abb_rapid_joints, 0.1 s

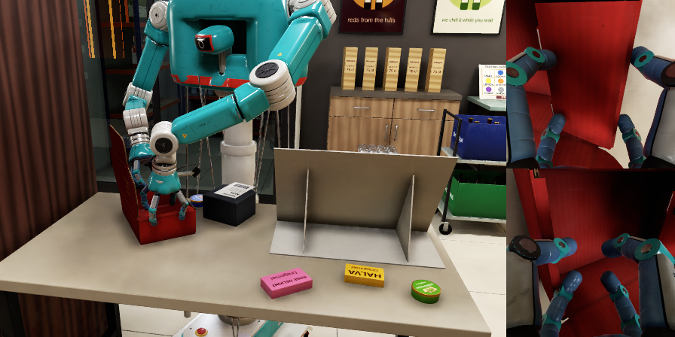R joints 6 27 -44 106 29 -58 30, 339 -102 86, 29 46 -84, 90 16 40, 36, tips 0 -26 121, 23 0 121, 0 24 121, -21 0 120. L joints 56 16 -79 59 78 -61 -24, 438 52 75, -11 -20 -97, -27 95 -16, 87, tips 0 52 123, 48 0 123, 0 -48 123, -50 0 123. Torso joints 637. Base. Camera 1193 794 535, -81 -50 -31, -53 85 1
T_ROB_R: MoveAbsJ [5.6,26.5,-43.6,105.6,29.4,-58.2,30.2], vmax, fine, tool0;
T_ROB_R: g_MoveTo 36.2;
T_ROB_R: Set_thumb [0.0,-26.0,121.2];
T_ROB_R: Set_index [22.7,0.0,120.8];
T_ROB_R: Set_middle [0.0,23.6,120.5];
T_ROB_R: Set_ring [-21.5,0.0,119.9];
T_ROB_L: MoveAbsJ [55.7,15.9,-79.3,58.5,77.7,-61.3,-24.1], vmax, fine, tool0;
T_ROB_L: g_MoveTo 86.6;
T_ROB_L: Set_thumb [0.0,52.2,122.6];
T_ROB_L: Set_index [47.9,0.0,123.1];
T_ROB_L: Set_middle [0.0,-47.8,123.1];
T_ROB_L: Set_ring [-49.7,0.0,123.4];
Set_torso [637.0];
Set_base [0.0,0.0,0.0];

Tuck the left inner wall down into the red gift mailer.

T_ROB_R: MoveAbsJ [5.2,26.5,-43.8,104.2,31.2,-56.6,29.4], vmax, fine, tool0;
T_ROB_R: g_MoveTo 44.6;
T_ROB_R: Set_thumb [0.0,-32.0,123.2];
T_ROB_R: Set_index [31.7,0.0,123.8];
T_ROB_R: Set_middle [0.0,31.6,123.5];
T_ROB_R: Set_ring [-32.5,0.0,123.9];
T_ROB_L: MoveAbsJ [55.7,15.8,-79.2,58.2,78.0,-61.3,-24.3], vmax, fine, tool0;
T_ROB_L: g_MoveTo 90.5;
T_ROB_L: Set_thumb [0.0,54.2,122.6];
T_ROB_L: Set_index [49.4,0.0,122.8];
T_ROB_L: Set_middle [0.0,-48.7,122.9];
T_ROB_L: Set_ring [-49.0,0.0,123.2];
Set_base [0.1,0.0,0.0];
